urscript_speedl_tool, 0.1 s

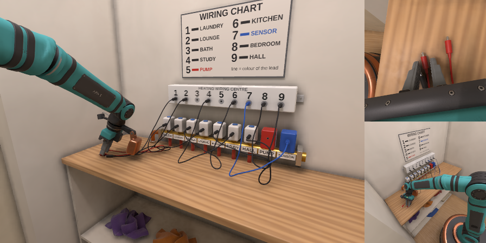R -358 340 834, -46 88 9, 19 0 98, 22. Camera 366, -1 25 97, 100 2 0

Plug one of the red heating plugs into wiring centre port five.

speedl(in_tool([-0.005, 0.000, 0.011, 0.00, 0.00, 0.00]), a=5)
rq_move(205)
